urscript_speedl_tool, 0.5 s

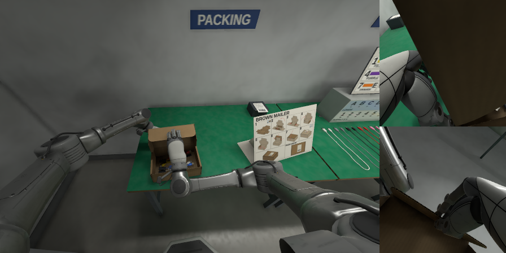R -85 492 429, -16 30 94, -5 -95 30, 0, tips 17 43 133, 26 60 136, 6 60 135, -12 59 131. L -149 672 490, 10 94 -33, -95 0 -30, 85, tips 10 0 134, 25 -102 136, 6 -102 136, -12 -102 131. Base. Head -8 45. Camera 1533, 0 71 71, 100 0 0

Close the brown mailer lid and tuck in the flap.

speedl(in_tool([0.000, -0.025, 0.021, -0.21, 0.01, 0.00]), a=5) # right
rq_move(255) # right
set_thumb([0.000, 0.000, 0.000]) # right
set_index([0.000, 0.000, 0.000]) # right
set_middle([0.000, 0.000, 0.000]) # right
set_ring([0.000, 0.002, 0.001]) # right
speedl(in_tool([0.001, 0.000, 0.000, 0.00, 0.00, 0.00]), a=5) # left
rq_move(45) # left
set_thumb([0.000, 0.000, 0.000]) # left
set_index([0.000, 0.000, 0.000]) # left
set_middle([0.000, 0.000, 0.000]) # left
set_ring([0.000, 0.000, 0.000]) # left
set_base([0.000, 0.000, 0.000])
set_head([0.00, 0.00])
